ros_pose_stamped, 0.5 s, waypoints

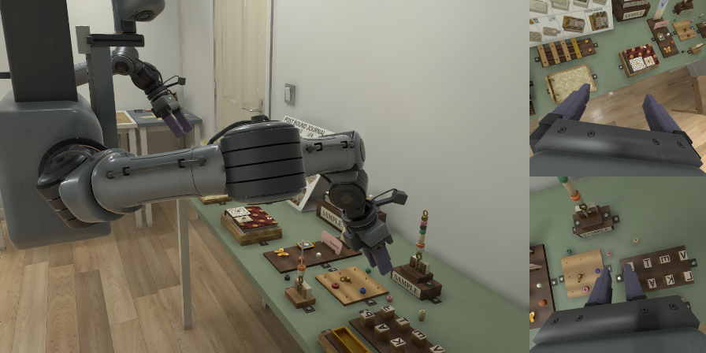R 602 -338 118, 47 -2 -88, -4 -100 0, 24. L 369 386 279, 48 -33 -81, -50 -86 5, 94. Base. Camera 35 -955 572, 40 86 -31, 91 -42 2
right_pose: {position: {x: 0.6016, y: -0.3377, z: 0.1184}, orientation: {x: 0.971, y: -0.021, z: 0.240, w: 0.006}}
right_gripper: {position: 0.0244}
left_pose: {position: {x: 0.3691, y: 0.3856, z: 0.2788}, orientation: {x: 0.921, y: -0.239, z: 0.290, w: 0.103}}
left_gripper: {position: 0.0940}
base: {forward: 0.0000, left: 0.0000, turn_left: 0.000}

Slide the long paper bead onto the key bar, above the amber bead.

right_pose: {position: {x: 0.6682, y: -0.3963, z: 0.0542}, orientation: {x: 0.966, y: -0.043, z: 0.255, w: 0.011}}
left_pose: {position: {x: 0.3691, y: 0.3856, z: 0.2788}, orientation: {x: 0.921, y: -0.239, z: 0.289, w: 0.103}}
base: {forward: 0.0001, left: -0.0001, turn_left: 0.000}
